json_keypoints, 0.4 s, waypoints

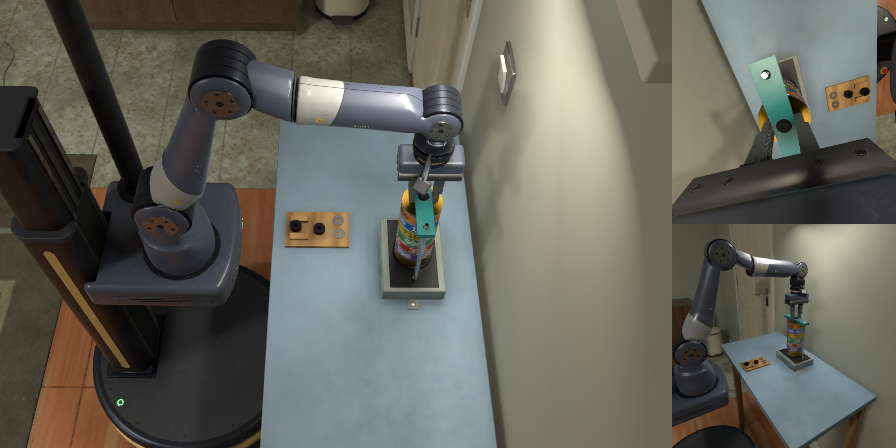R 549 -12 255, 0 0 -100, -100 -1 0, 31. Base. Camera 390 -737 1284, 0 54 -84, 100 1 1
{"arm": {"points": [549.0, -11.9, 374.5, 575.0, -11.9, 254.6, 523.6, -12.4, 254.5]}, "base": [0.0, 0.0, 0.000]}

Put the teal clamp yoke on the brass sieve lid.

{"arm": {"points": [548.5, -11.6, 373.9, 579.6, -11.5, 254.0, 518.2, -12.1, 253.8]}}
